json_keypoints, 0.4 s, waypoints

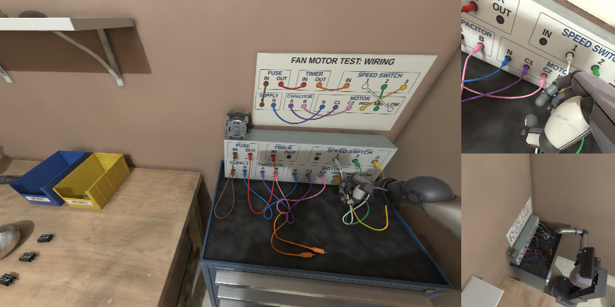R 509 -294 1097, 7 39 -92, 98 -18 0, 8, tips 15 25 91, 14 54 92, 6 36 62, -9 34 56. Base. Head 6 38. Camera 136 6 1530, 79 8 -61, 10 -100 0
{"arm": {"points": [500.6, -341.0, 1207.2, 495.6, -291.2, 1097.3, 523.1, -296.2, 1097.3], "thumb": [14.6, 24.8, 90.6], "index": [14.5, 54.3, 92.0], "middle": [5.7, 36.5, 61.8], "ring": [-8.7, 33.8, 55.7]}, "base": [0.0, 0.0, 0.000], "head": [0.099, 0.661]}

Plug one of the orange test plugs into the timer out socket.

{"arm": {"points": [489.7, -309.5, 1197.7, 462.7, -280.2, 1083.6, 489.6, -271.8, 1082.9], "index": [14.4, 54.1, 91.9], "middle": [5.7, 36.5, 61.9], "ring": [-8.9, 33.7, 55.2]}, "head": [0.098, 0.661]}
